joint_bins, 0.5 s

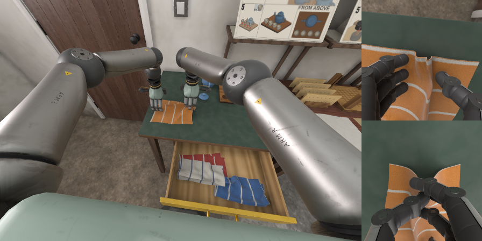R joints 99 -19 -140 33 -64 49 -31, 668 26 856, -2 0 -100, -100 -1 2, 0, tips 0 2 141, 23 -7 143, 0 18 148, -23 -4 143. L joints 96 16 -120 53 -70 21 -51, 680 215 812, 0 0 -100, 100 1 0, 37, tips 0 28 145, 23 -27 147, 0 -26 147, -23 -26 147. Torso joints 663. Base. Camera 132 11 1384, 62 8 -78, 13 -99 0

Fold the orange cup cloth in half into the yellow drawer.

128 128 128 128 128 128 128 1 128 128 128 128 128 128 128 128 128 128 128 128 126 127 127 126 130 128 128 74 128 128 128 128 128 128 128 128 128 128 128 128 128 128 128 128
